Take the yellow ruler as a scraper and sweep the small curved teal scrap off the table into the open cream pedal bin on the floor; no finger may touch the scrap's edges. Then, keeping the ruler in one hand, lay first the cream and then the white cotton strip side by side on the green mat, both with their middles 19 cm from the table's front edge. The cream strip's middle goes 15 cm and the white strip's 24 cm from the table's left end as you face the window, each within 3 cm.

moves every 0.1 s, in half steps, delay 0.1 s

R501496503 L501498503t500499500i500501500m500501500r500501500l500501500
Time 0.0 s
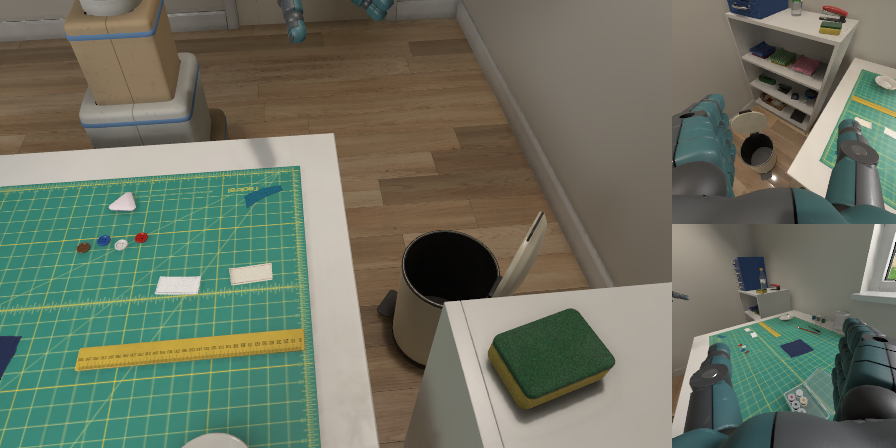C550 R304614368589507456455510411156t500404681i543593684m514593684r486593684l457593684e274574467 L503602448555550433423499436156t500597680i543407683m514407683r486407683l457407683e474579574

R508496502499500502500 L503502503501502498500t500494500i500506500m500506500r500506500l500506500
R518496504501498504500 L506508506503504497500t500488500i500512500m500512500r500512500l500512500
R534494505503498509500 L515520513506508494500t500488500i500512500m500512500r500512500l500512500
R554490502504496514500 L521532519511514491500t500490500i500511500m500511500r500511500l500511500
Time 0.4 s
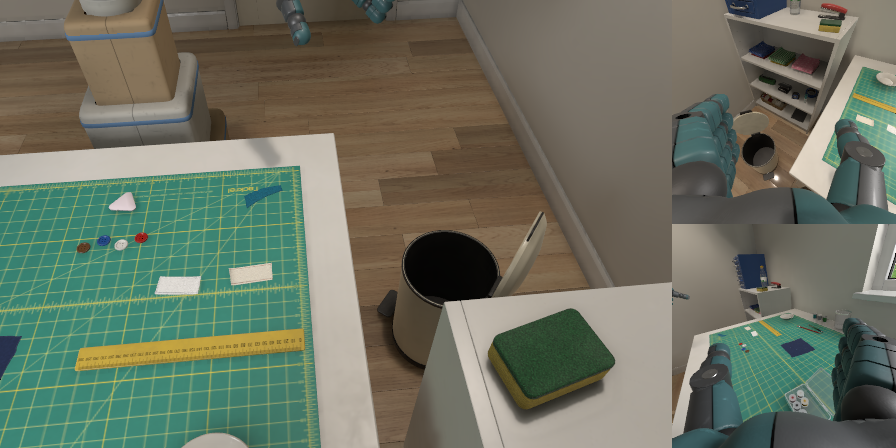C550 R307614368589511457456510411156t500404681i543593684m514593684r486593684l457593684e273576470 L504605448554550432421503439144t500587681i543417684m514417684r486417684l457417684e476577576

R572486504505496518500 L528544526514520488500t500490499i500511500m500511500r500511500l500511500
R587480504503496522500 L533554527517524486500t500490500i500511500m500511500r500511500l500511500
R591476504505496525500 L538560527521524486500t500490500i500511500m500511500r500511500l500511500
R594472501505496525500 L541562523523524486500t500490500i500511500m500511500r500511500l500511500
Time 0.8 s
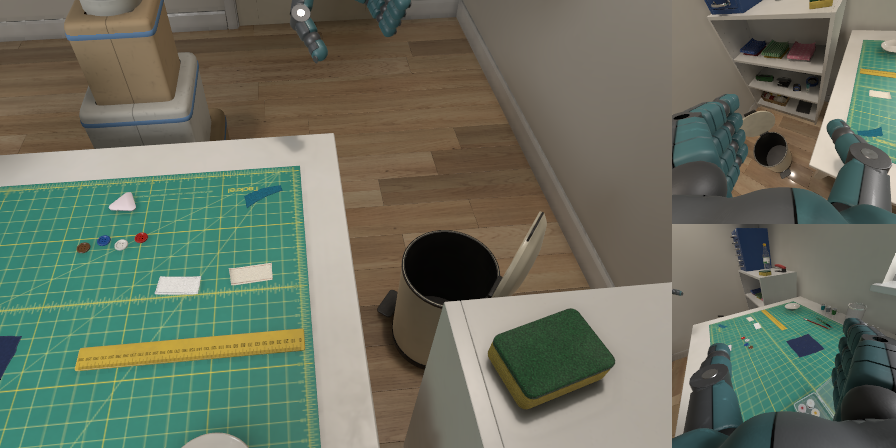C550 R323611368588525460457507410156t500404681i543593684m514593684r486593684l457593684e274580475 L510615453549553431414517452123t500577681i543429684m514429684r486429684l457429684e483568581

R592470500505496523500 L542562520523524486500t500490500i500511500m500511500r500511500l500511500
R590472501505496523500 L545562516523522486500t500490500i500511500m500511500r500511500l500511500
R591474506506498521500 L546564513525522487500t500490500i500511500m500511500r500511500l500511500
R589474509505500518500 L546562508525522487500t500490500i500511500m500511500r500511500l500511500
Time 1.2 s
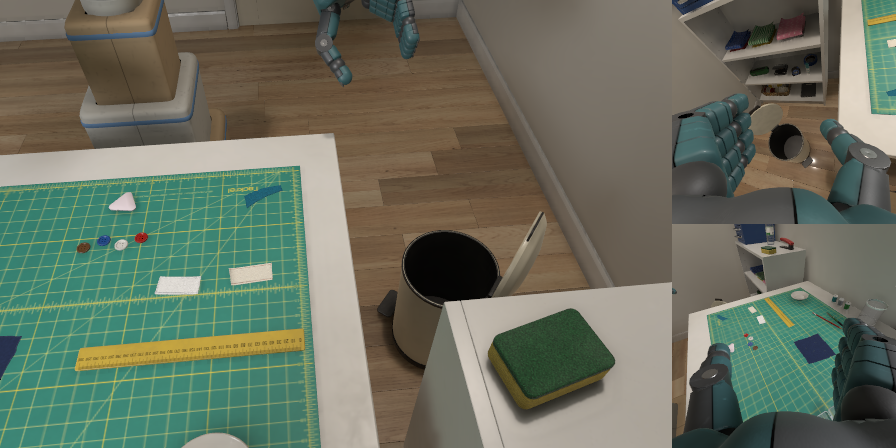C550 R346606368582544464458503409156t500404681i543593684m514593684r486593684l457593684e285585475 L521632457542561433410535475097t500566681i543443684m514443684r486443684l457443684e493561579

R588476513503500516500 L544562506525522487500t500490500i500512500m500512500r500512500l500512500
R588476515502500513500 L541560504525522489500t500490500i500512500m500512500r500512500l500512500
R580478513503502511500 L538558506525522489500t500490500i500512500m500512500r500512500l500512500
R568478511503502509500 L536556507525522487500t500489500i500512500m500512500r500512500l500512500
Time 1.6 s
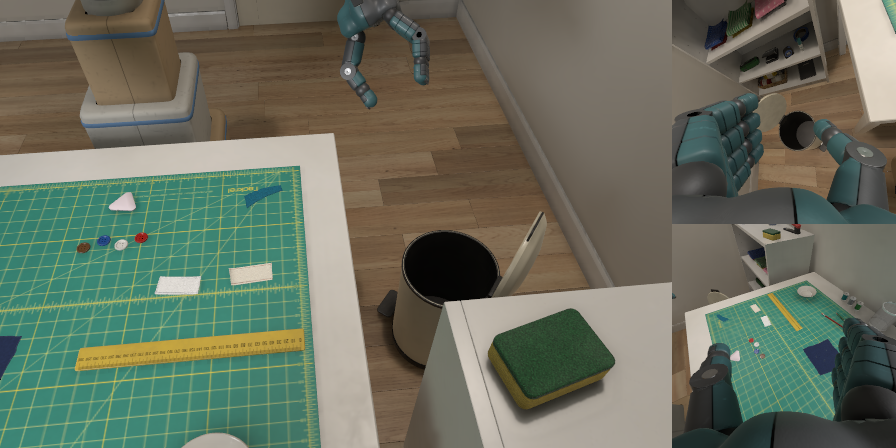C550 R366601371576554464457501410156t500404681i543593684m514593684r486593684l457593684e300590473 L531647458537569438411546498072t500556681i543457684m514457684r486457684l457457684e496564573

R549482509502500507500 L533554508525522487500t500489500i500506500m500506500r500506500l500506500
R530488505503500505500 L533554508525522487500t500489499i500505499m500505499r500505499l500505499
R514492502 L532552510525524487500t500488499
L534550513525524487500t500498499i500503499m500503499r500503499l500503499
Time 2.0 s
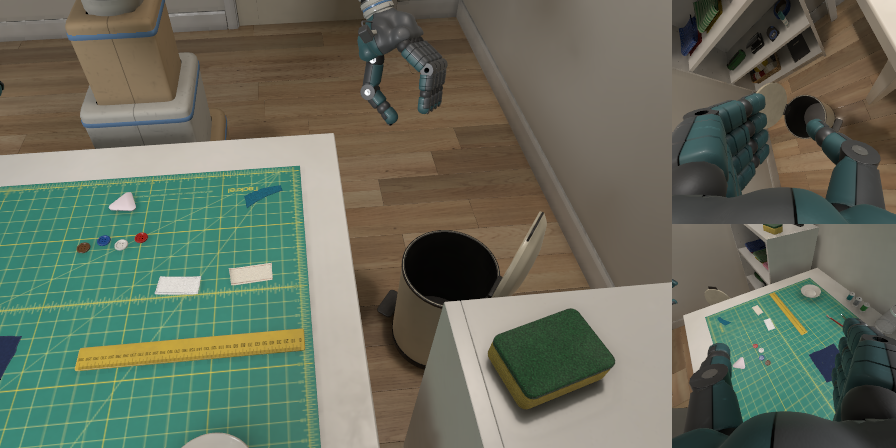C550 R374599372573558464456501410156t500404681i543593684m514593684r486593684l457593684e308591471 L538658459535576445417552520056t500546681i543464684m514464684r486464684l457464684e496567567

L534548513525524489500t500492498i500505499m500505499r500505499l500505499
L536550513525524489500t500496500i500500501m500500501r500500501l500500501
L536548513525524489500t500495501i500499501m500499501r500499501l500499501
L536546513525524489500t500497500i500500501m500500501r500500501l500500501
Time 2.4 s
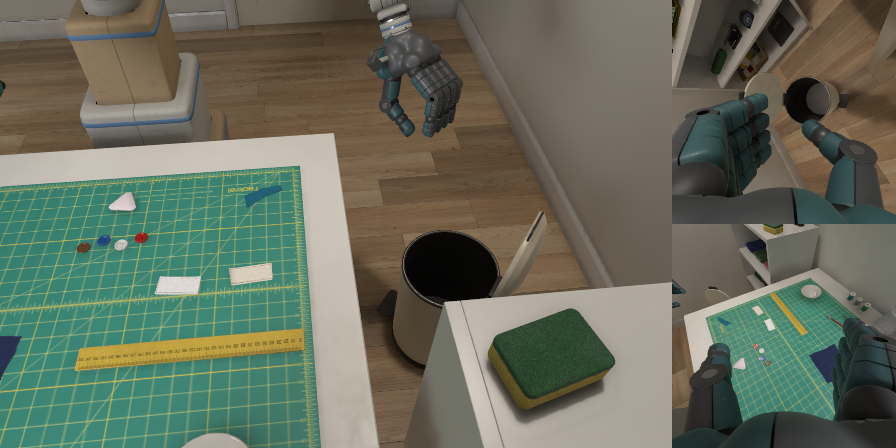C550 R374599372574558464456501410156t500404681i543593684m514593684r486593684l457593684e309591471 L546671461532582453428553544047t500540680i543467683m514467683r486467683l457467683e497572559

L529540513524522491500t500490498i500504499m500504499r500504499l500504499
L524536512521520492500t500499500i500499500m500499500r500499500l500499500
L518524510514516494500i500498500m500498500r500498500l500498500
L510514507509510497500
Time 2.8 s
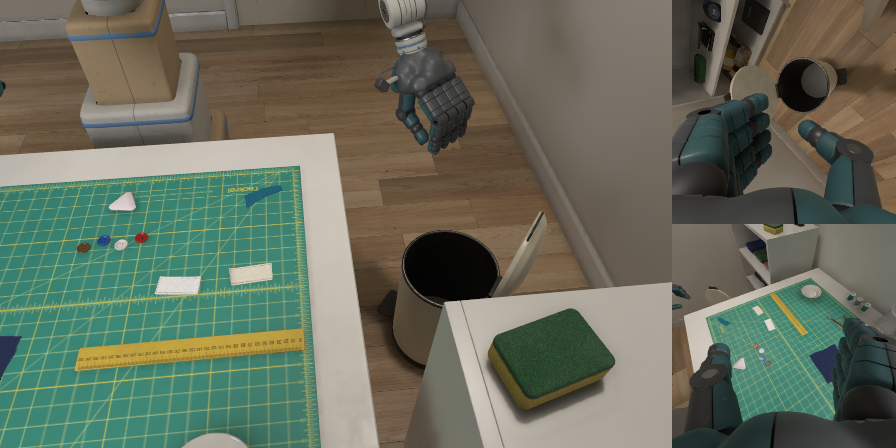C550 R374599372574558464456501410156t500404681i543593684m514593684r486593684l457593684e309591471 L553681464530588462441548565043t500536680i543467684m514467684r486467684l457467684e497576549

L505504504505504497500
L501498503
L499496502501500498500
hold
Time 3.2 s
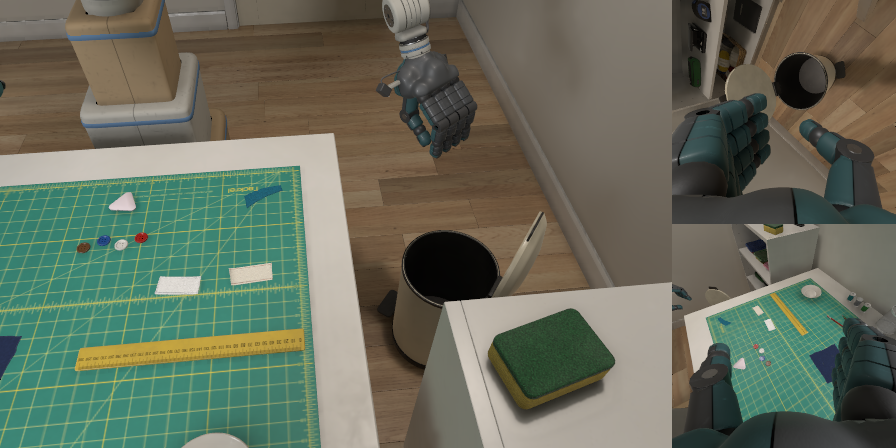C550 R374599372574557464456501410156t500404681i543593684m514593684r486593684l457593684e308591471 L554682464530588464443547567045t500537680i543466684m514466684r486466684l457466684e497577547

L497494501500500500500
hold
hold
R499494504
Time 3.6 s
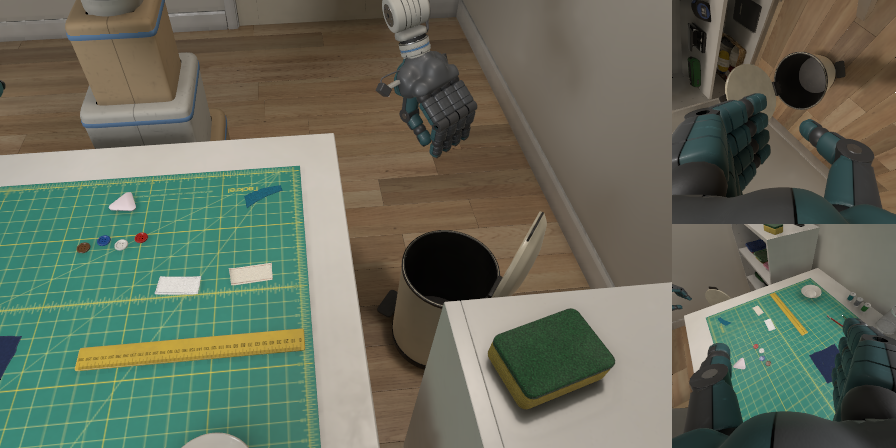C550 R374599372574557464456501410156t500404681i543593684m514593684r486593684l457593684e309591471 L554682464530588464443547567045t500537680i543466684m514466684r486466684l457466684e497577547

hold
R497496503
hold
L498496499
hold
L497498501
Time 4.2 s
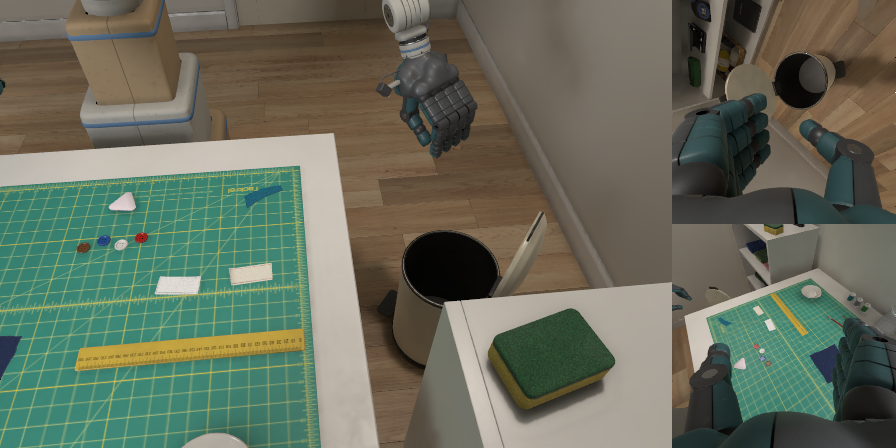C550 R374599372574557464456501410156t500404681i543593684m514593684r486593684l457593684e308591471 L554682464530588464443547567045t500537680i543466684m514466684r486466684l457466684e497577547

L497500501
Re502506492 L497504501e500510494
L497508501e502516494
Re501512490 L499510504e501518496
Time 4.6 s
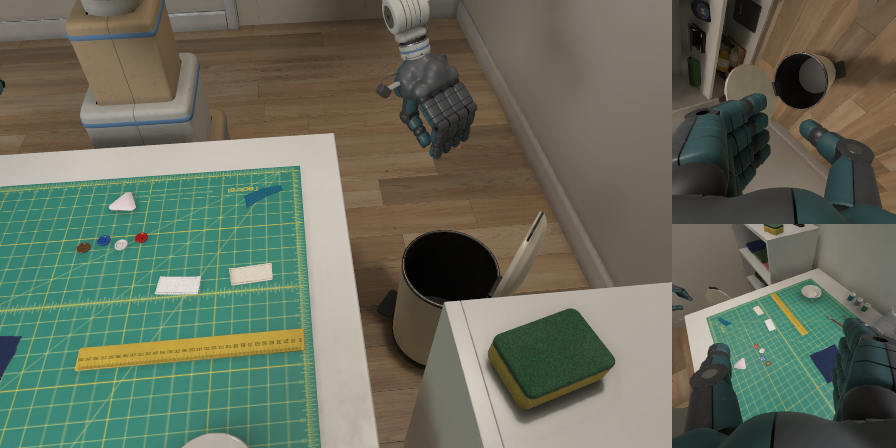C550 R374599372574557464456501410156t500404681i543593684m514593684r486593684l457593684e308591471 L554683464530588464443547567045t500537680i543466684m514466684r486466684l457466684e497578547

Re501510490 L499510502e502518494
Re502512488 L497514501e500522494
R497494501e500516485 L497518501e500524494
Re499518485 L497520501e500528494
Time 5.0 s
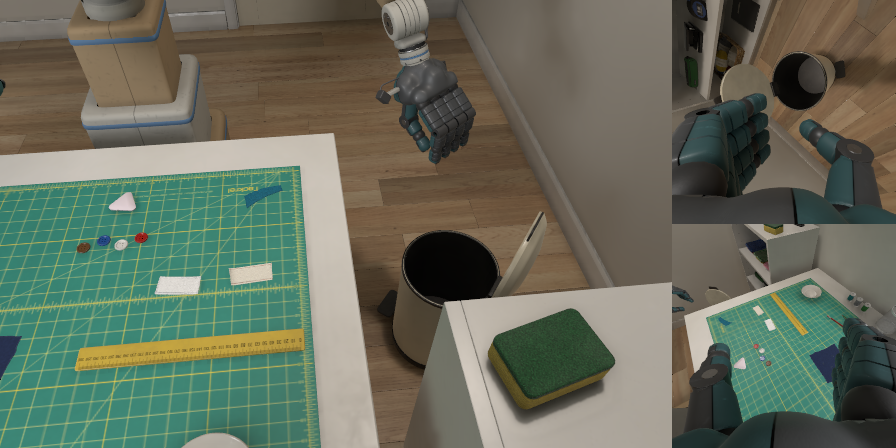C550 R374599372574558464456501410156t500404681i543593684m514593684r486593684l457593684e308594469 L554687464530588464443547567045t500537680i543466684m514466684r486466684l457466684e497581547

Re499520483 L499522502e500530494
Re499520483 L499524502e500532494
Re500522481 L497528501e500534494
Re498522480 L498530499e500536494
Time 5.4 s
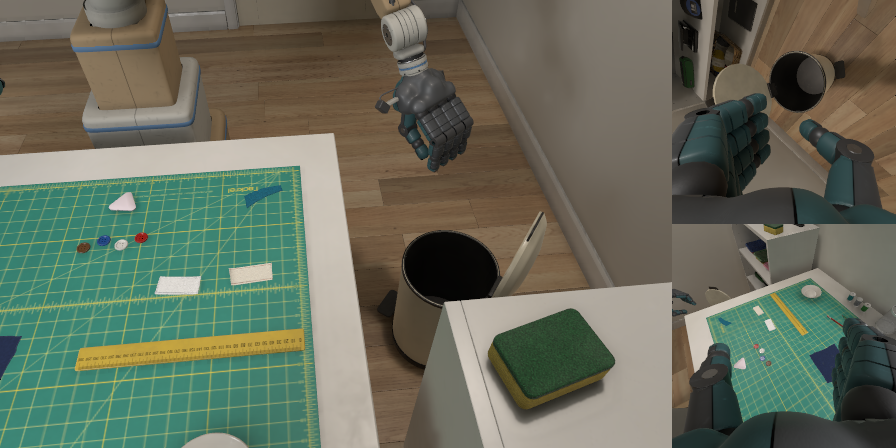C550 R374599372574558464456501410156t500404681i543593684m514593684r486593684l457593684e306600466 L554694465530588464443547567045t500537680i543466684m514466684r486466684l457466684e497589547

Re497524478 L497532501e500540494
Re497524478 L497532501e500540494
Re497524476 L499534502e500540494
Re497524476 L499536502e501542492
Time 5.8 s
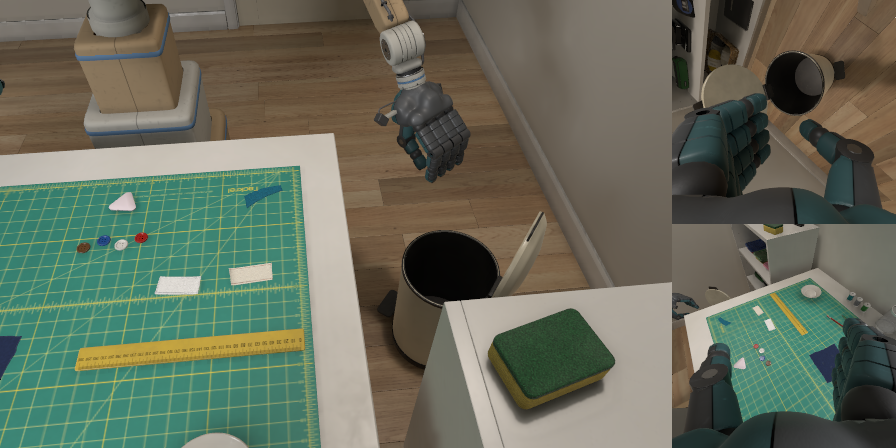C550 R374599372574558464456501410156t500404681i543593684m514593684r486593684l457593684e305604463 L554701464530588464443547567045t500537680i543466684m514466684r486466684l457466684e497596547

Re497524476 L497538501e499544491
Re497522476 L497540501e499544491
R497496503e495522475 L497540501e499544489
Re496522473 L499542504e499544491
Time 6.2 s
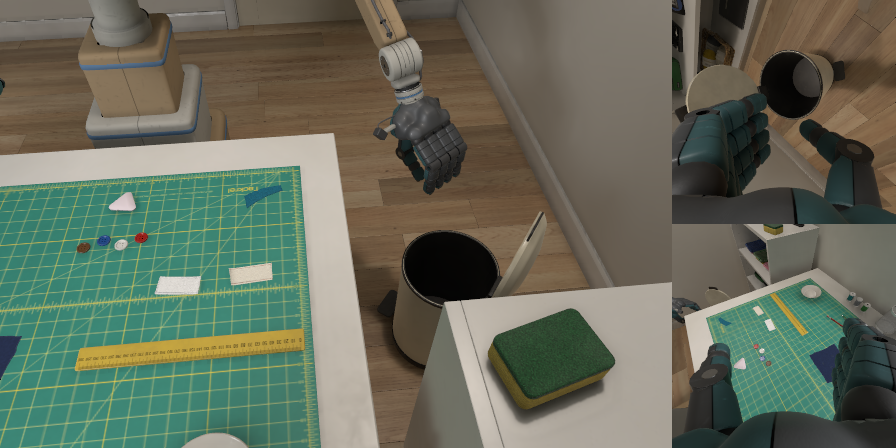C550 R374599372574558464456501410156t500404681i543593684m514593684r486593684l457593684e303610458 L554711464530588464443547567045t500537680i543466684m514466684r486466684l457466684e497605547

Re496522473 L499542504e499546491
Re498520472 L497538501e500542494
Re498520474 L497534501e500542494
Re498518474 L499536502e500540494
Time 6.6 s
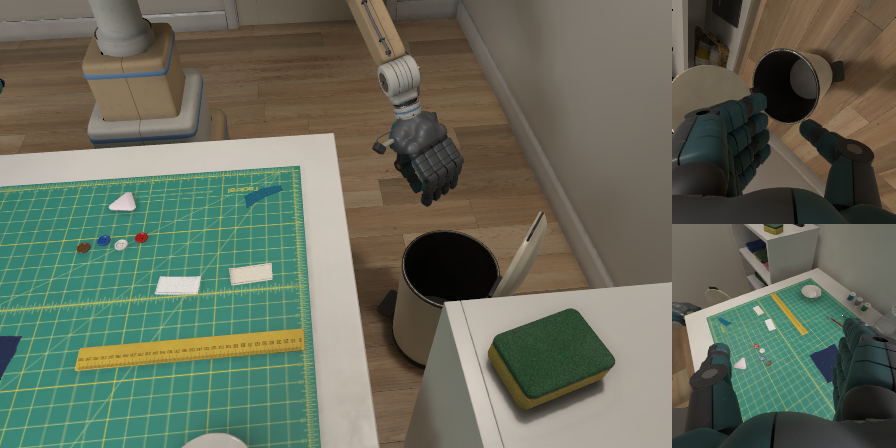C550 R374598372574558464456501410156t500404681i543593684m514593684r486593684l457593684e301615453 L554721464530588464443547567045t500537680i543466684m514466684r486466684l457466684e497614546

Re498518474 L499534502e502540494
Re498518474 L497534501e502540494
Re498518474 L499534502e502540494
Re498516474 L499534502e502540494
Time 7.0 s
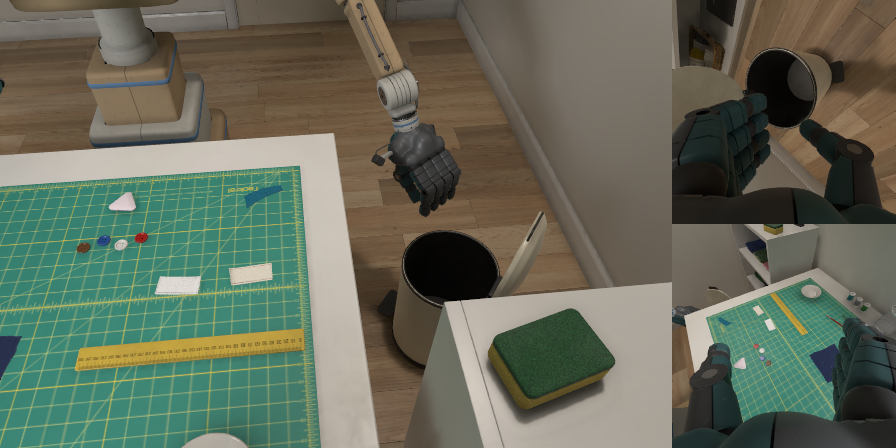C550 R374598372574558464456501410156t500404681i543593684m514593684r486593684l457593684e299619448 L554729465530588464443547567045t500537680i543466684m514466684r486466684l457466684e497622546

R497498501e498516474 L497536501e501540492
Re500516475 L497534501e501540492
Re498514474 L497534501e502540492
Re498514474 L500532500e502540494
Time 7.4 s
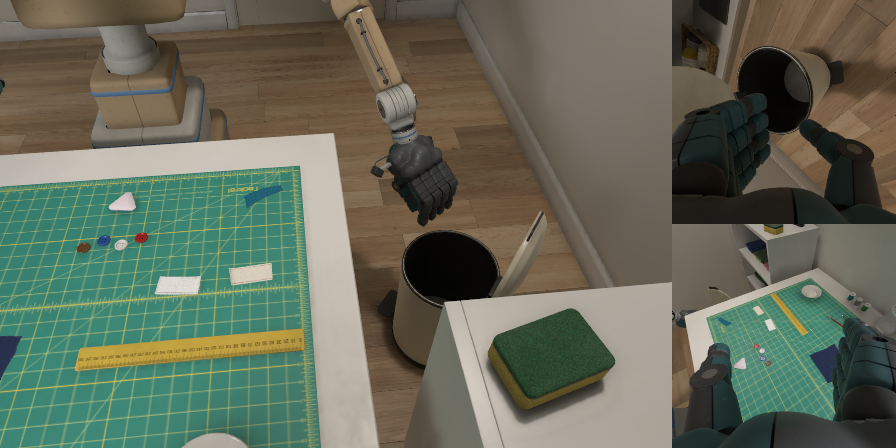C550 R374599372574558464456501410156t500404681i543593684m514593684r486593684l457593684e297623441 L554739465530588464443547567045t500537680i543466684m514466684r486466684l457466684e498633546

Re500514475 L500532500e504538495
Re500514475 L498530499e504536495
R497498503e500514475 L497528501e503536497
Re500514475 L499526502e504534499
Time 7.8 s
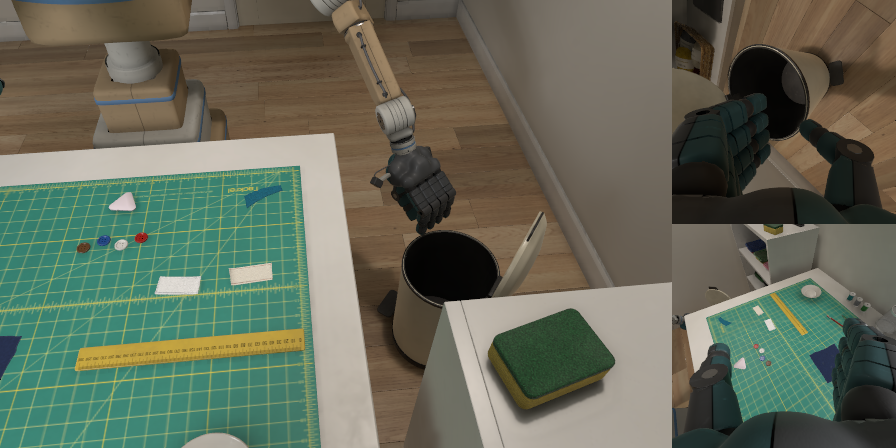C550 R374598372574557464456501410156t500404681i543593684m514593684r486593684l457593684e295626436 L554747464530588464443547567045t500537680i543466684m514466684r486466684l457466684e498640546

R497498501e501510477 L499524502e503530497
Re504508482 L497520501e502526494
Re504508487 L497518501e500522494
Re504506487 L499516502e501522492
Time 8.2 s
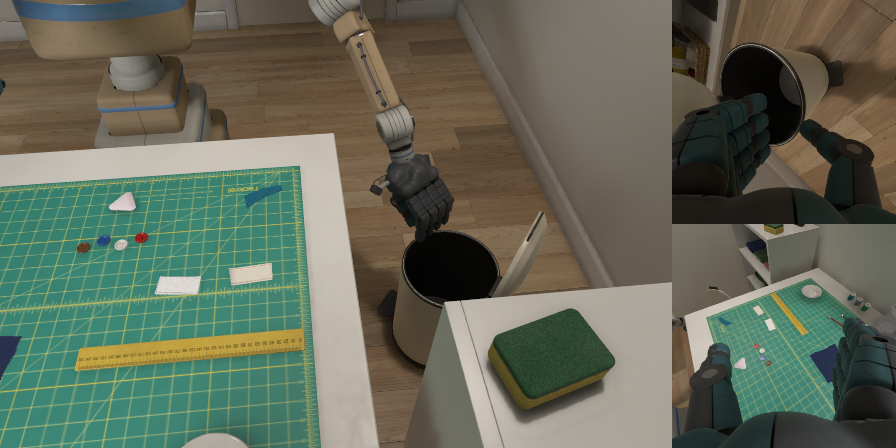C550 R374599372574557464456501410156t500404681i543593684m514593684r486593684l457593684e294628432 L554753465530588464443547567045t500537680i543466684m514466684r486466684l457466684e499646546

Re506508489 L500512500e501520492
R497500501 L498510499e501516492
L497506501e500514494
L499504502e500510494
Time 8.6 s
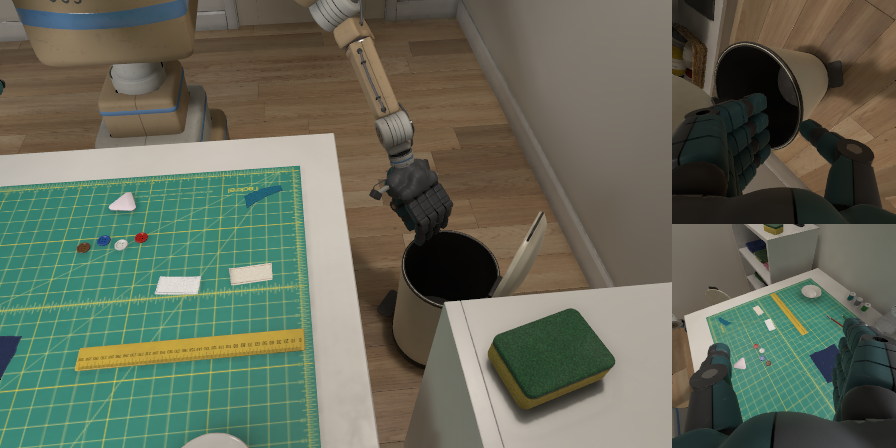C550 R374599372574557464456501410156t500404681i543593684m514593684r486593684l457593684e294628431 L554756464530588464443547567045t500537680i543466684m514466684r486466684l457466684e499648546

hold
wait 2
L497498501
hold
hold
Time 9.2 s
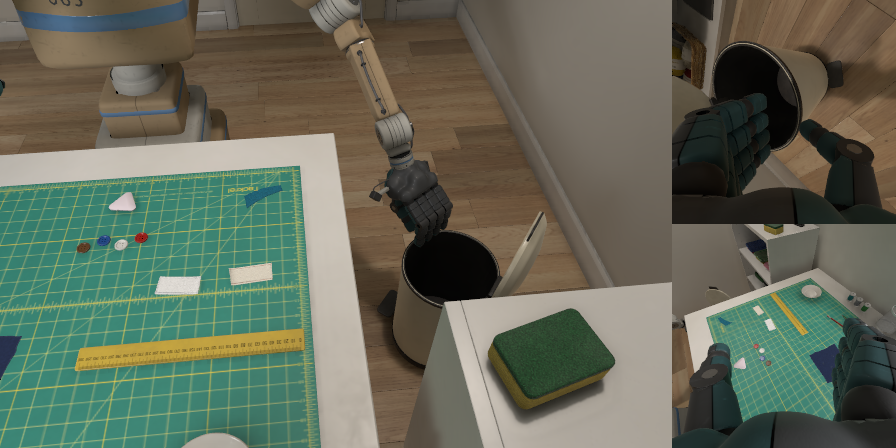C550 R374599372574557464456501410156t500404681i543593684m514593684r486593684l457593684e294629430 L554757464530588464443547567045t500537680i543466684m514466684r486466684l457466684e499649546

L500506500
L502518501
L503534499
L503546499
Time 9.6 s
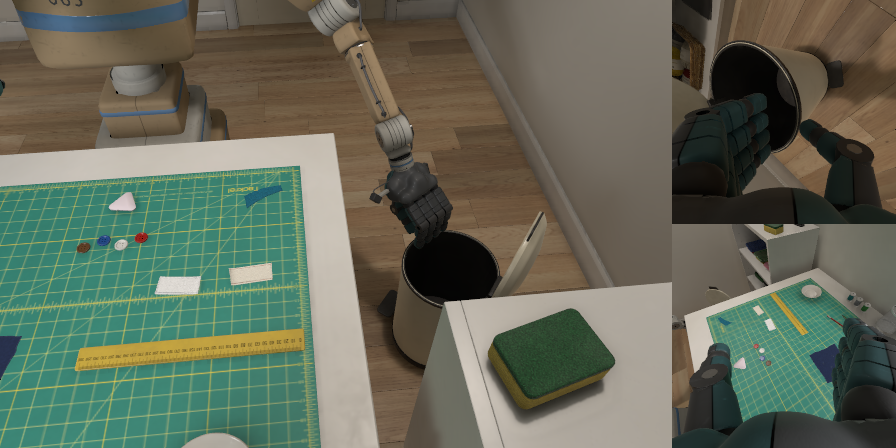C550 R374599372574557464456501410156t500404681i543593684m514593684r486593684l457593684e294629430 L554759464530588464443547567045t500537680i543466684m514466684r486466684l457466684e498650544

L503552499
L501552498
L501550498
L502546501
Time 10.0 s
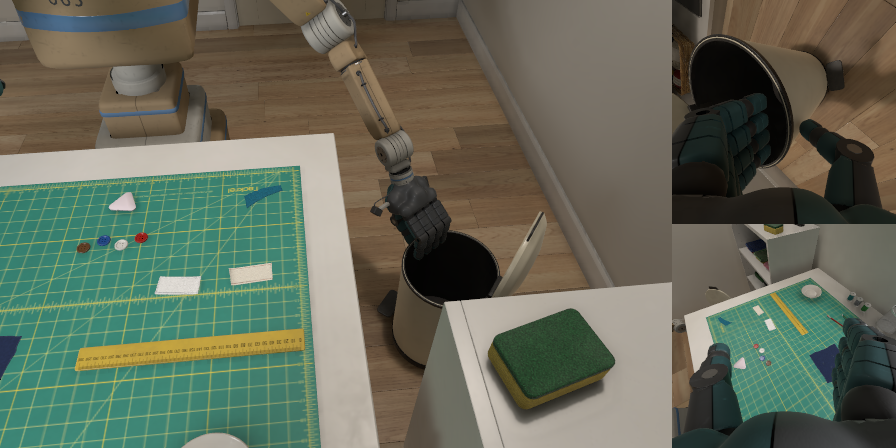C550 R374599372574557464456501410156t500404681i543593684m514593684r486593684l457593684e294629430 L555771464530588464443547567045t500537680i543466684m514466684r486466684l457466684e494657535

L500534500
L500518500
hold
L499498502
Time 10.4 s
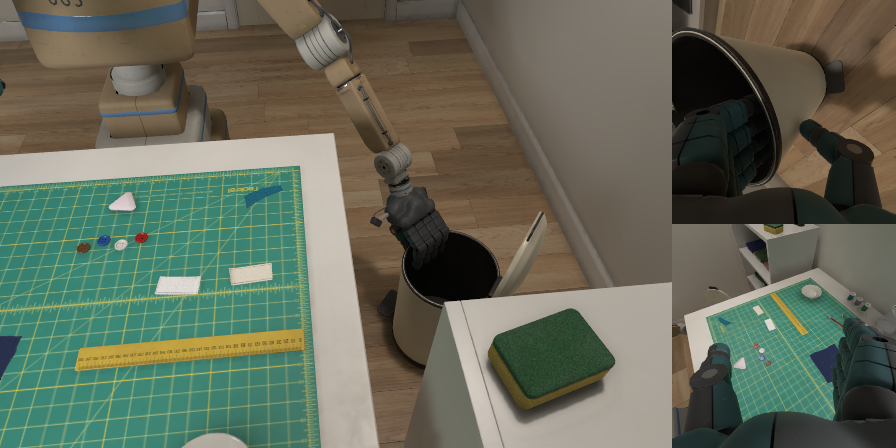C550 R374599372574557464456501410156t500404681i543593684m514593684r486593684l457593684e294629430 L555780463530588464443547567045t500537680i543466684m514466684r486466684l457466684e492660524

L499496502
hold
hold
hold
L497492501
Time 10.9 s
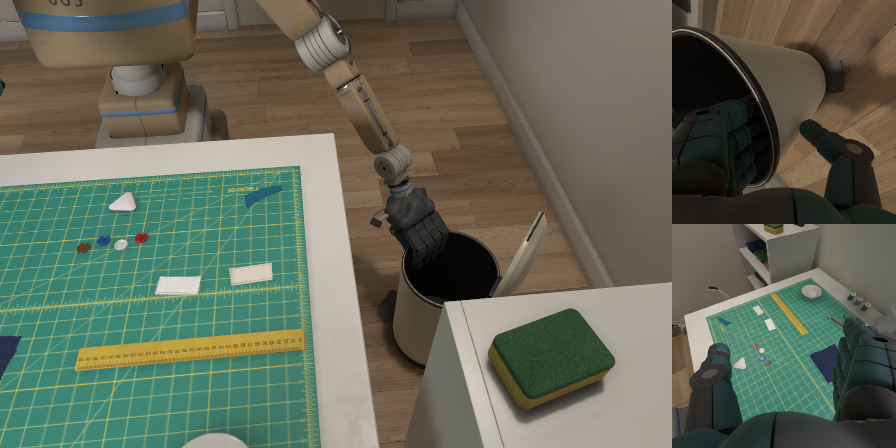C550 R374599372574557464456501410156t500404681i543593684m514593684r486593684l457593684e294629430 L555780464530588464443547567045t500537680i543466684m514466684r486466684l457466684e492661524

L497490501
hold
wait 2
Lt500496500i500505500m500505500r500505500l500505500
Lt500495500
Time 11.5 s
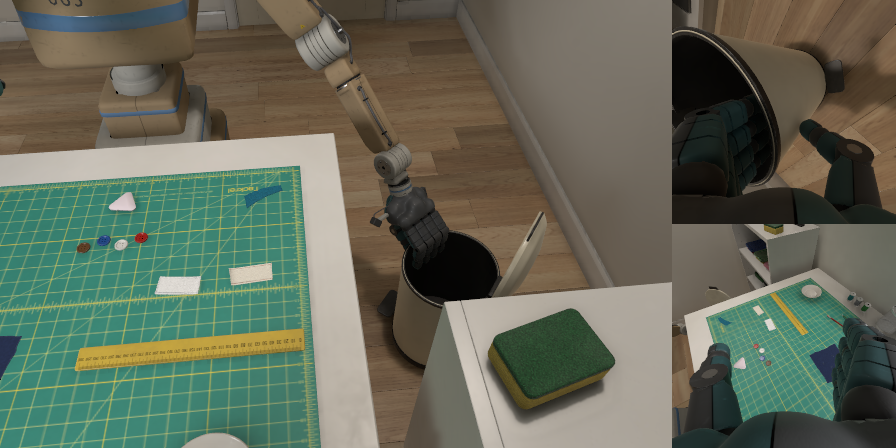C550 R374599372574557464456501410156t500404681i543593684m514593684r486593684l457593684e294629430 L555780464530588464443547567044t500537680i543467684m514467684r486467684l457467684e492660525

Li500505500m500505500r500505500l500505500
Lt500495500i500505500m500505500r500505500l500505500
Lt500496500i500505500m500505500r500505500l500505500
Lt500496500i500505500m500505500r500505500l500505500
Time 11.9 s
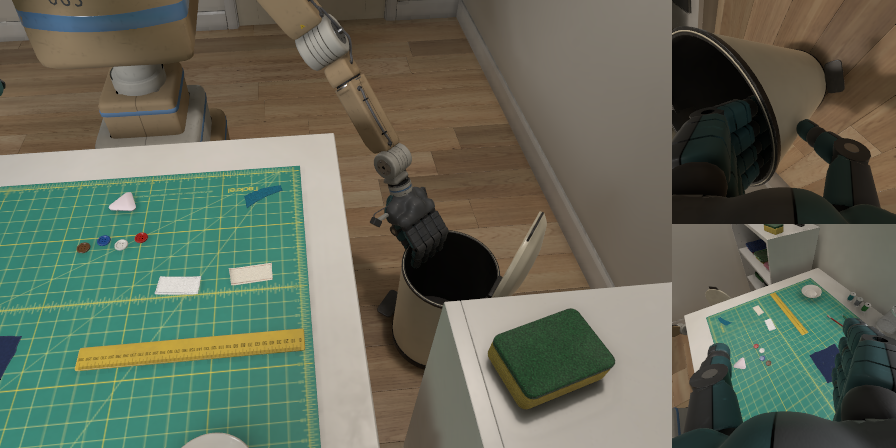C550 R374599372574557464456501410156t500404681i543593684m514593684r486593684l457593684e294629430 L555780464530588464443547567034t500532680i543472684m514472684r486472684l457472684e492660525

Lt500496500i500505500m500505500r500505500l500505500
Lt500496500i500505500m500505500r500505500l500505500
Lt500501500i500505500m500505500r500505500l500505500
Li500505500m500505500r500505500l500505500
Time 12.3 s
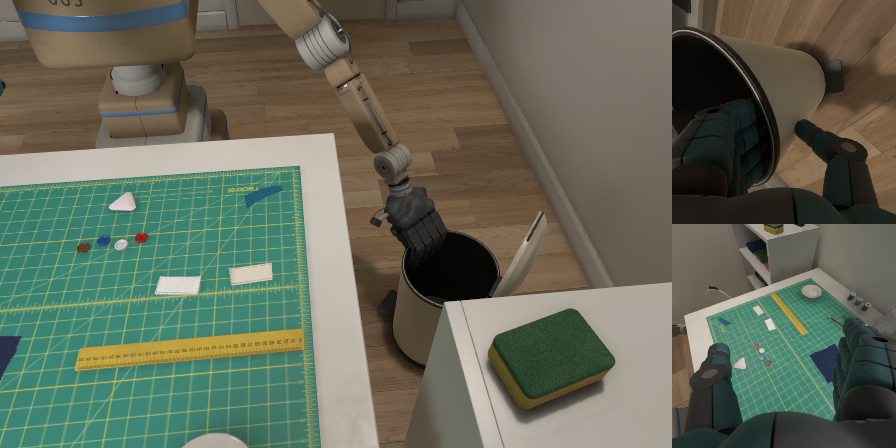C550 R374599372574557464456501410156t500404681i543593684m514593684r486593684l457593684e294629430 L555780464530588464443547567025t500529680i543478684m514478684r486478684l457478684e492660525

Li500505500m500505500r500505500l500505500
Li500505500m500505500r500505500l500505500
Li500505500m500505500r500505500l500505500
Li500505500m500505500r500505500l500505500
Li500505500m500505500r500505500l500505500
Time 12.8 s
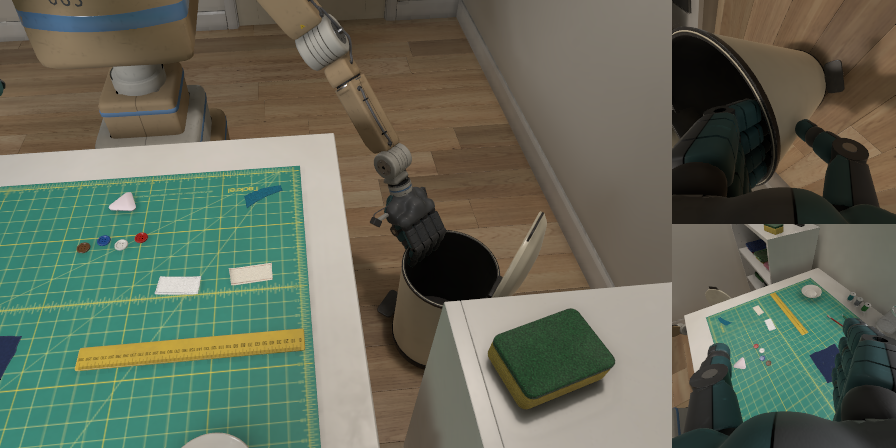C550 R374599372574557464456501410156t500404681i543593684m514593684r486593684l457593684e294629430 L555780464530588464443547567018t500531680i543487684m514487684r486487684l457486684e492660525

Li500505500m500505500r500505500l500501500
Lt500499500i500501500m500501500r500501500l500501500
Lt500490497i500503498m500503498r500503498l500503498
Lt500482494i500507497m500507497r500507497l500506497
Lt500478492i500508496m500508496r500508496l500508496
Lt500481493l500508496
L499490502t500481493i500509496m500509496r500509496l500509496
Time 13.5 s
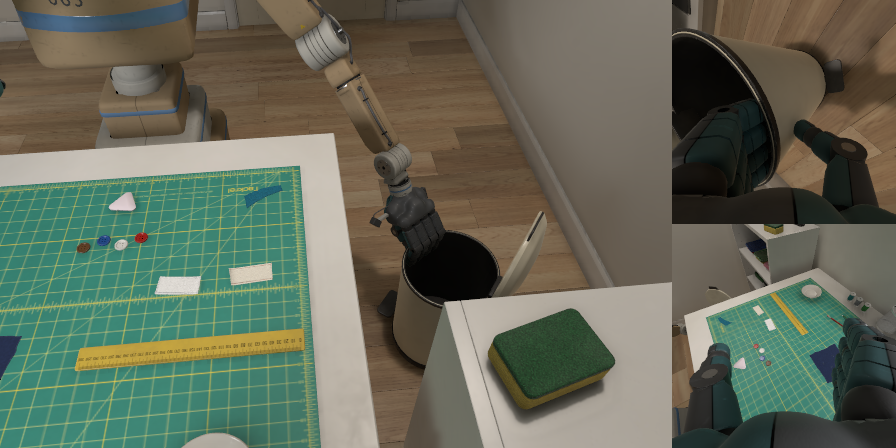C550 R374599372574557464456501410156t500404681i543593684m514593684r486593684l457593684e294629430 L555780464530588464444547568011t500527679i543490683m514490683r486490683l457490683e492660525

L500486500m500508497r500508497
L500478500
L499472497498500499500
L498466493499506497500
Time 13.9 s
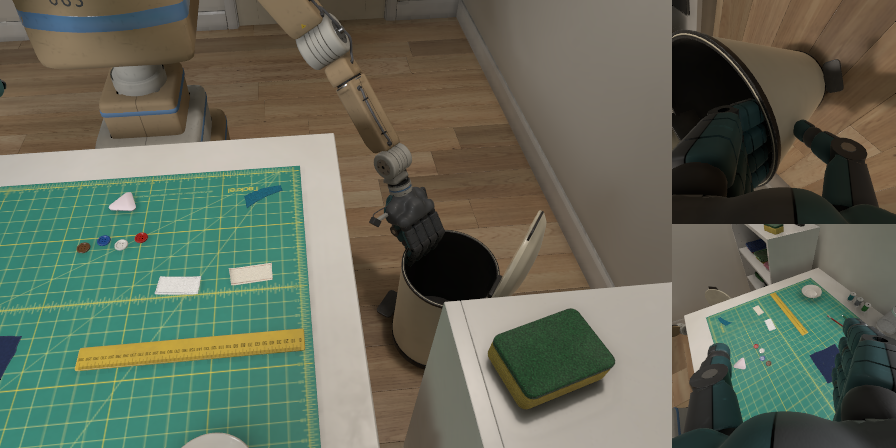C550 R374599372574557464456501410156t500404681i543593684m514593684r486593684l457593684e293629430 L554779464529589464443546568010t500526679i543490683m514490683r486490683l457490683e492660526

L493464483499512497500
L484466476498518499500
L479470466496524499500
L472474457494530498500
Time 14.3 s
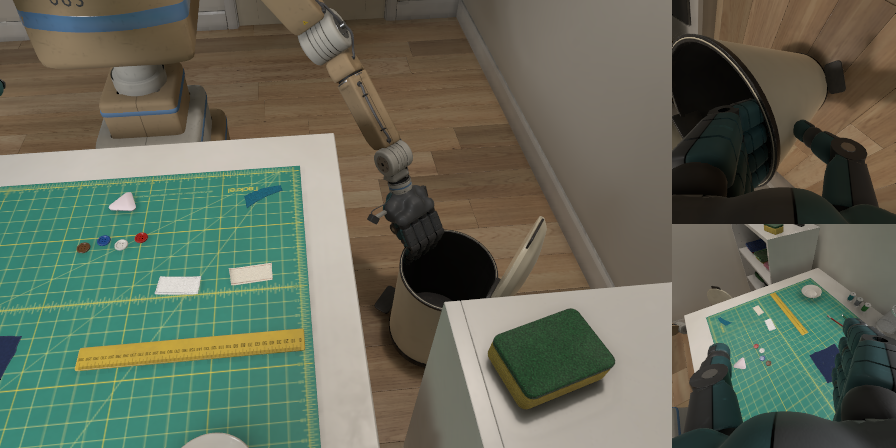C550 R374599372574557464456501410156t500404681i543593684m514593684r486593684l457593684e293629430 L553777462527589464448545573011t500526679i543490683m514490683r486490683l457490683e493659529

L461468452494534500500
L454470448493536502500
L449476448493536502500
L445480449493536502500
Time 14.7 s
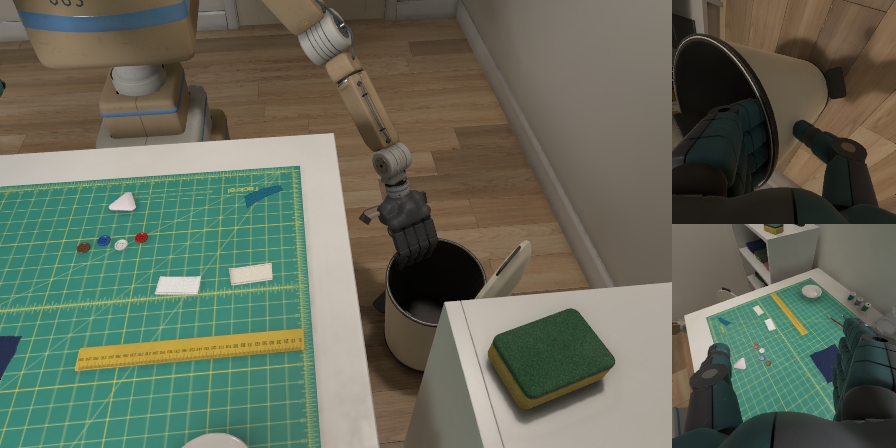C550 R374599372574557464456501410156t500404681i543593684m514593684r486593684l457593684e293629430 L547774455521589460463545581010t500526678i543489683m514489683r486489683l457489683e493659529

L442480446493536502500
L439480447494534505500
L437480448494534505500
L436480450493532502500
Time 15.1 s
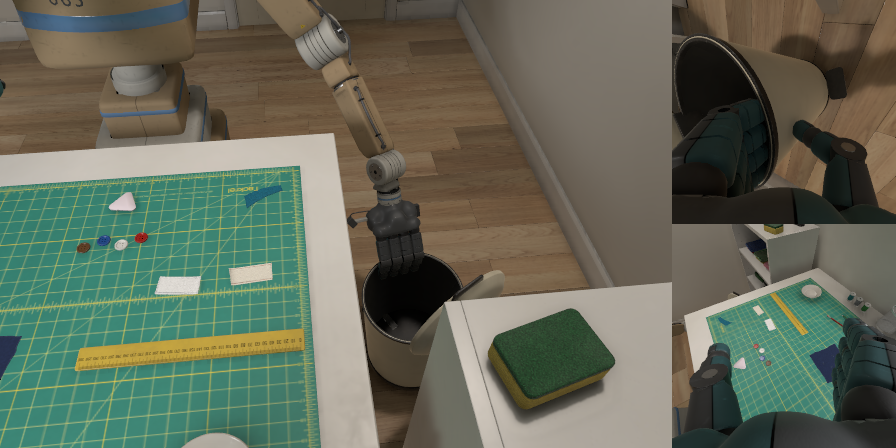C550 R374599372574557464456501410156t500404681i543593684m514593684r486593684l457593684e293629430 L536774445511589457481545587010t500526678i543489683m514489683r486489683l457489683e491661525

L435482452493530502500
L439484455494526505500
L444486457494524505500
L451492463494522505500
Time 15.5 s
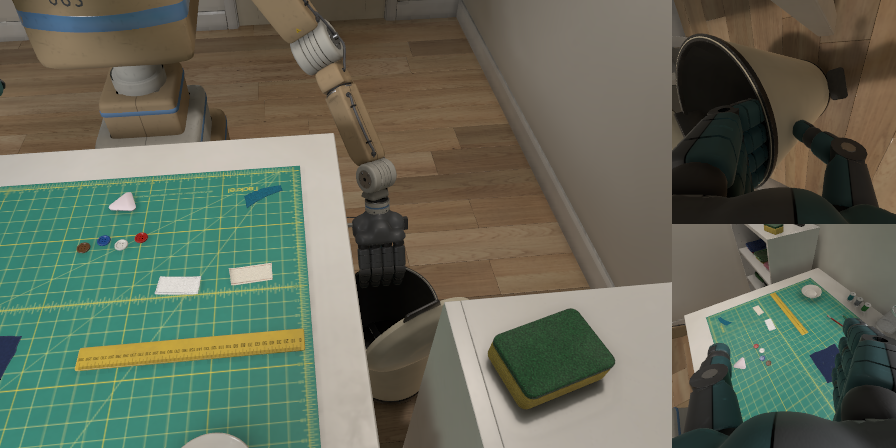C550 R374599372574557464456501410156t500404681i543593684m514593684r486593684l457593684e293629430 L526774437505589455494545589010t500525678i543489683m514489683r486489683l457489683e488663523

L458496472494518505500
L468500481
L478502485495510503500
L481502488
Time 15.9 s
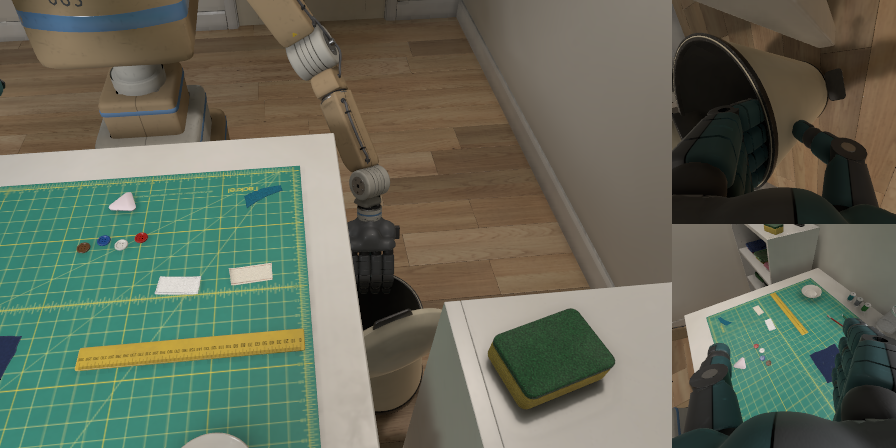C550 R374599372574557464456501410156t500404681i543593684m514593684r486593684l457593684e294629430 L520775433501589455501545589010t500525678i543489683m514489683r486489683l457489683e486664519

L484500491
hold
L494488494
hold
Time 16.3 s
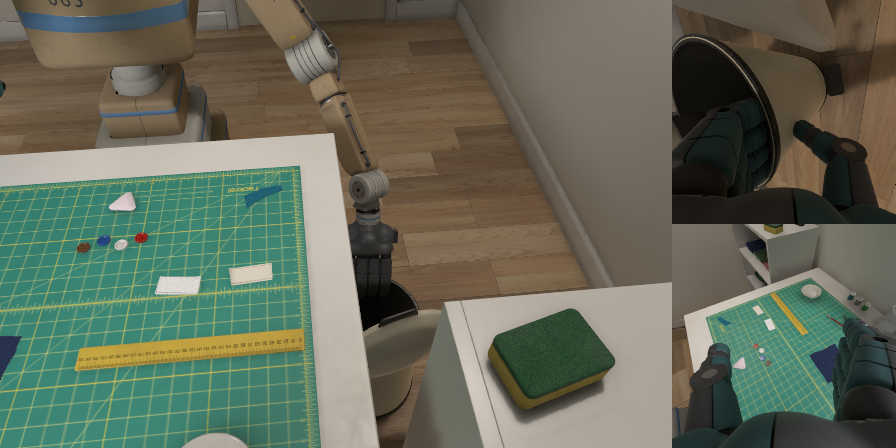C550 R374599372574557464456501410156t500404681i543593684m514593684r486593684l457593684e293629430 L518777432499589454501546589010t500526679i543490683m514490683r486490683l457490683e485665518

hold
L499484504500500500500
hold
hold
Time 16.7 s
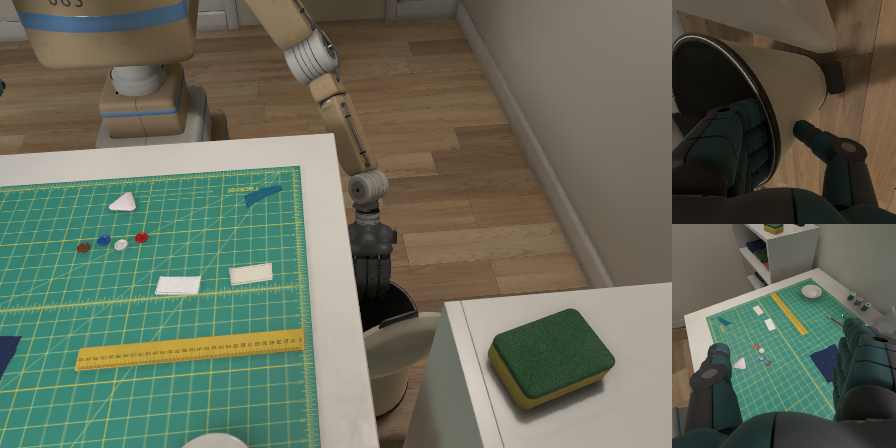C550 R374599372574557464456501410156t500404681i543593684m514593684r486593684l457593684e293629430 L517777433499589455499545589010t500526679i543490683m514490683r486490683l457490683e485665518

Lt500481493i500507497l500507497
hold
L500486500
L499496497t500483494m500507497r500507497
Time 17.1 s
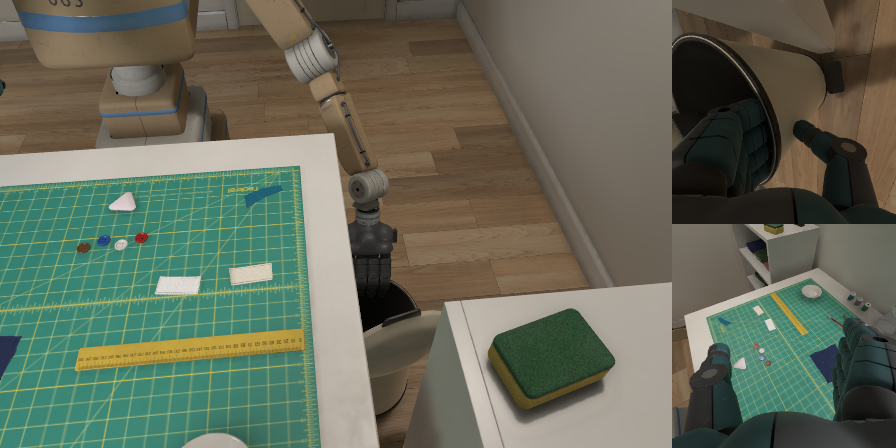C550 R374599372574557464456501410156t500404681i543593684m514593684r486593684l457593684e293629430 L518777433499589455500545589010t500526679i543490683m514490683r486490683l457490683e485665518

Lt500492498i500503499m500503499r500503499l500503499
Lt500501500i500499500m500499500r500499500l500499500
L499490497t500501500
Lt500501500i500498500m500498500r500498500l500498500
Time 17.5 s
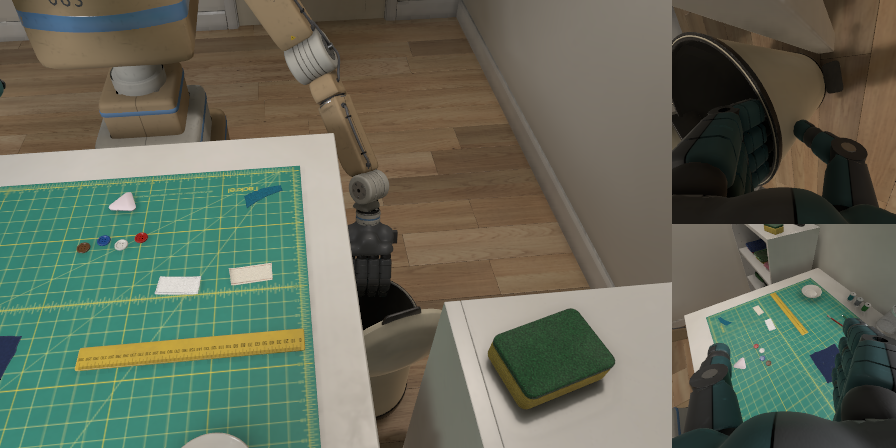C550 R374599372574557464456501410156t500404681i543593684m514593684r486593684l457593684e293629430 L518778433499589455500545589012t500528679i543490683m514490683r486490683l457490683e485665517

Lt500500499i500497500m500497500r500497500l500497500
Lt500501499i500495500m500495500r500495500l500495500
Lt500507500i500486500m500486500r500486500l500486500
Lt500509500i500485500m500485500r500485500l500485500
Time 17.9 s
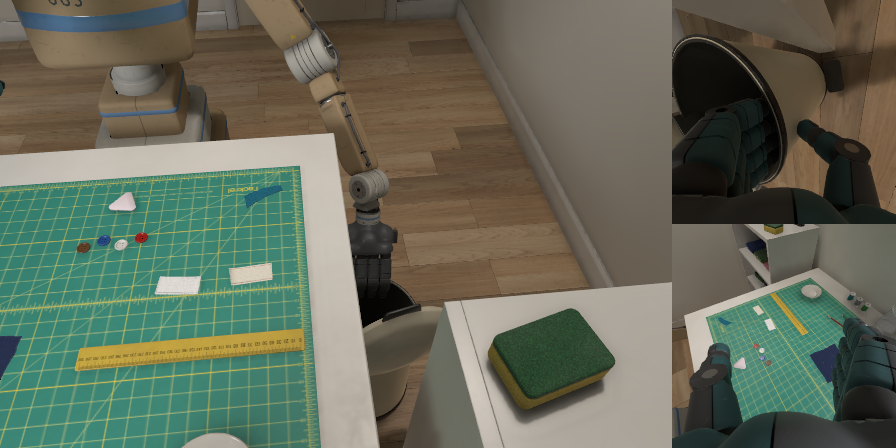C550 R374599372574557464456501410156t500404681i543593684m514593684r486593684l457593684e294629430 L518777432499589454501546589021t500533680i543486683m514486683r486486683l457486683e485665517

Lt500509500i500487500m500487500r500487500l500487500
hold
L497490501500502500500t500501500i500497500m500497500r500497500l500497500
L496478499498504499500t500497501
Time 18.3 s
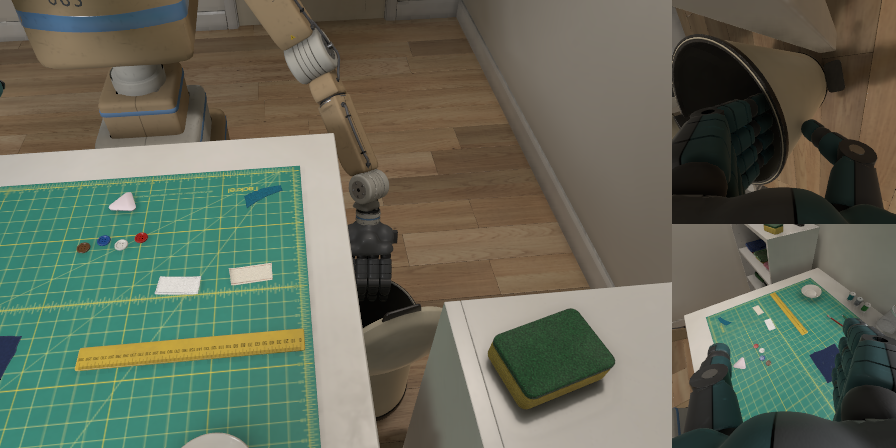C550 R374599372574557464456501410156t500404681i543593684m514593684r486593684l457593684e294629430 L518777432499589454501546589044t500541680i543471683m514471683r486471683l457471683e485665518

L497462501498504499500t500495501
L497448510t500494500
L498434514t500494500
L498430518t500495500
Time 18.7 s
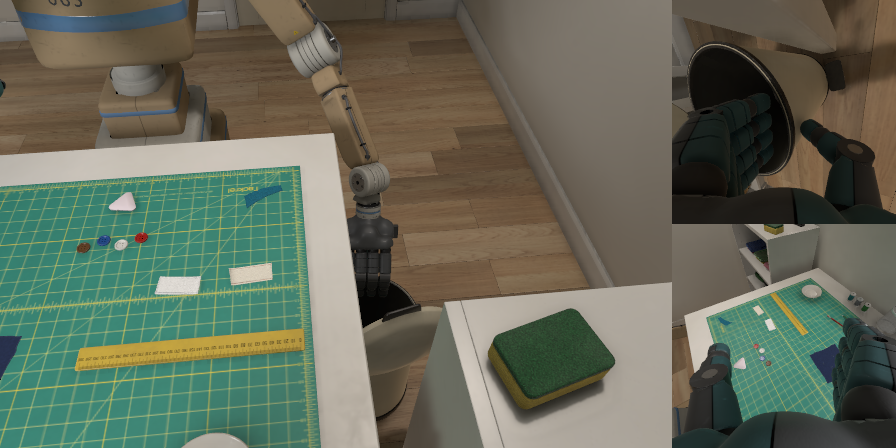C550 R374599372574557464456501410156t500404681i543593684m514593684r486593684l457593684e294629430 L517768433498589453503547588040t500537680i543471683m514471683r486471683l457471683e489662527

L500438519
L500454515
L499474508
L499488504
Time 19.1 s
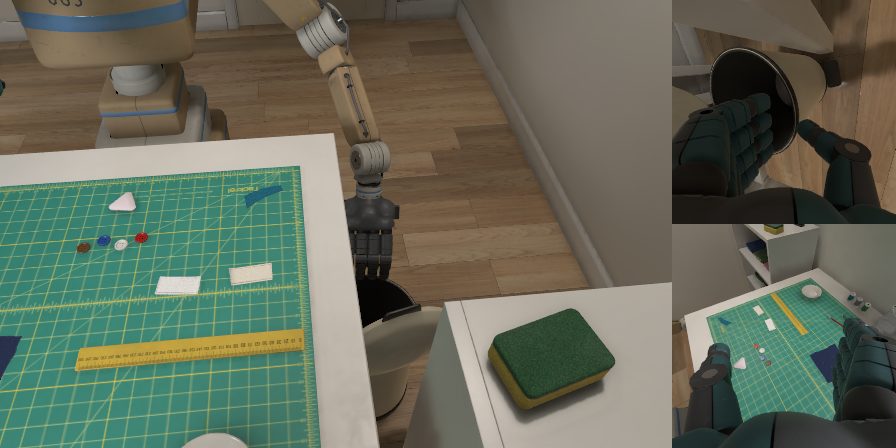C550 R374599372574557464456501410156t500404681i543593684m514593684r486593684l457593684e294629430 L518757436498588453503547588036t500533680i543471683m514471683r486471683l457471683e493658535

hold
hold
hold
R497498503 L499498502
Re509500505 Le493500489
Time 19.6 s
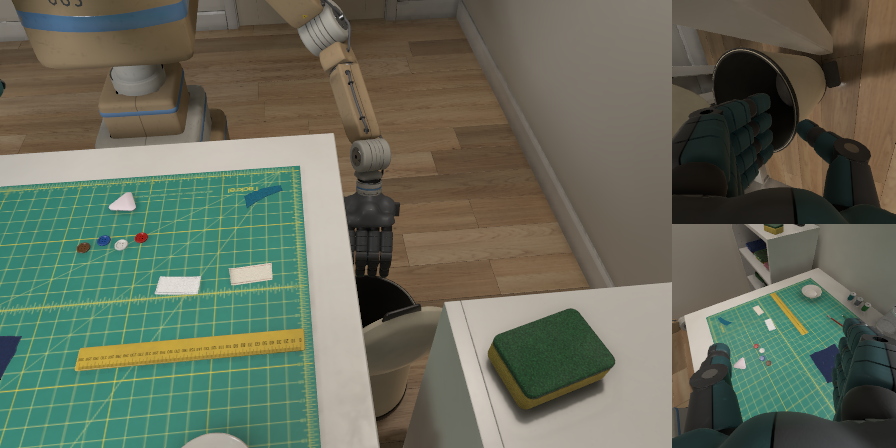C550 R374599372574557464456501410156t500404681i543593684m514593684r486593684l457593684e294629430 L518756436498588453503547588036t500533680i543471683m514471683r486471683l457471683e493658536

Re510498509 Le488494484
Re512496514 L500496500e486488479
Re514496517 Le483486476
Re515494519 Le482482471
